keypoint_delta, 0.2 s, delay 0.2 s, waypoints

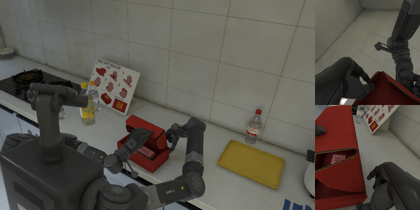R 83 827 983, -34 93 -15, -40 0 92, 40, tips 15 9 124, 15 85 125, 6 44 74, -10 40 66, -22 39 59. L -7 711 933, 55 12 82, -37 92 11, 0, tips 17 -42 124, 16 -56 125, 7 -45 63, -10 -43 56, -22 -42 51. Base. Camera 1702, 2 51 86, 100 -4 0

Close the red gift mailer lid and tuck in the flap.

R500500497501500497499500507t500500500i500500500m500500500r500500500l500500500 L499504500496512500500504500t499494498i501507498m500501500r500501500l500500500 B500500500
